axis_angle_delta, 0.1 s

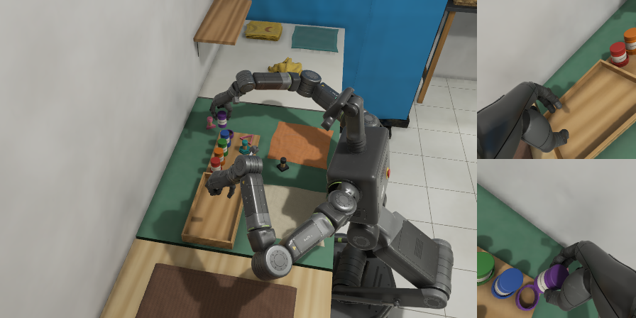R 686 -151 119, 1 0 -100, 98 19 1, 33, tips 15 20 124, 24 68 126, 6 68 125, -10 43 56, -22 42 51. L 479 290 172, 0 -1 -100, -100 0 0, 38, tips 15 -21 124, 24 -73 125, 6 -74 125, -10 -41 66, -22 -39 59. Base. Camera 33 1166 1327, 28 -65 -71, -92 -39 -1

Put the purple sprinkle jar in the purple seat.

right position: -2.4 -0.5 -1.6; rotation: -0.13 0.99 0.10 0.4; gripper: 1.8; thumb: 0.2 1.8 -0.4; index: -0.2 -1.0 -0.2; middle: 0.0 -0.8 -0.3; ring: 0.0 0.1 -0.1; little: 0.0 0.0 0.0
left position: 0.0 0.0 0.0; rotation: 0.77 0.55 0.33 0.1; gripper: 3.7; thumb: 0.0 0.0 0.0; index: 0.0 0.1 0.0; ring: 0.0 0.0 -0.1; little: 0.0 0.0 0.0
